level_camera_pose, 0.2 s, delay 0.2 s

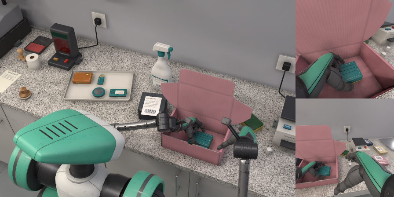R 254 1067 819, -37 82 44, 76 -1 65, 96, tips 15 -12 123, 21 106 124, 4 106 125, -13 107 122, -28 104 102. L 166 1259 979, 51 82 -25, -43 0 -90, 50, tips 15 -2 125, 15 -92 125, 6 -43 74, -10 -40 63, -22 -39 57. Base. Camera 1295, -3 72 70, 100 5 0
R563767455463582544576499565096t500500500i500500500m500500500r500500500l500500500 L542815495551582475457500410050t500500500i500500500m500500500r500500500l500500500 B500500500

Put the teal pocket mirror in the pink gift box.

L541812495551582475457500410051i500499500r500500502l501500502
